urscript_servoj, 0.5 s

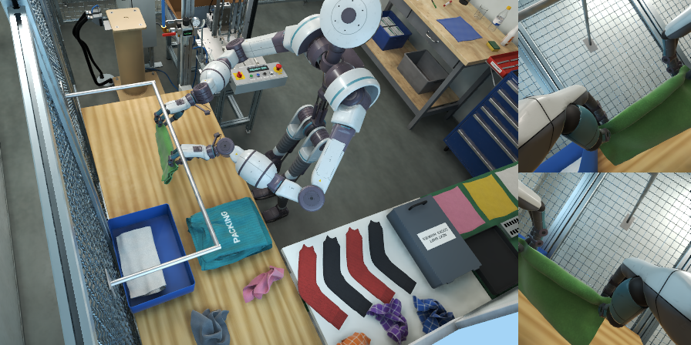R joints 41 41 -50 107 -4 -49 61, 766 -147 206, 56 7 -82, 82 10 57, 6, tips 21 47 151, 26 73 155, 5 73 155. L joints 50 40 -61 106 -7 -51 69, 768 89 204, 56 -9 -82, -81 13 -57, 5, tips 22 -51 152, 29 -77 155, 6 -76 154. Torso joints 569. Base. Camera 1045 1035 1669, -36 -44 -82, -90 38 19
servoj([0.7199, 0.7199, -0.8653, 1.8713, -0.0767, -0.8490, 1.0613]) # right
rq_move(241) # right
set_thumb([0.021, 0.047, 0.151]) # right
set_index([0.026, 0.073, 0.155]) # right
set_middle([0.005, 0.073, 0.155]) # right
servoj([0.8670, 0.6969, -1.0719, 1.8489, -0.1194, -0.8853, 1.1990]) # left
rq_move(245) # left
set_thumb([0.022, -0.051, 0.152]) # left
set_index([0.029, -0.077, 0.155]) # left
set_middle([0.006, -0.076, 0.154]) # left
set_torso([0.569])
set_base([0.000, 0.000, 0.0000])

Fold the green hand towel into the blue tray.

servoj([0.6832, 0.5908, -0.8352, 1.8756, -0.3745, -0.8307, 1.1546]) # right
rq_move(255) # right
set_thumb([0.025, 0.073, 0.141]) # right
set_index([0.029, 0.048, 0.145]) # right
set_middle([0.006, 0.063, 0.150]) # right
servoj([0.7788, 0.7909, -0.9655, 1.8767, -0.3524, -0.7320, 1.3411]) # left
rq_move(255) # left
set_thumb([0.025, -0.079, 0.139]) # left
set_index([0.029, -0.057, 0.147]) # left
set_middle([0.007, -0.066, 0.149]) # left
set_base([0.000, 0.000, 0.0001])
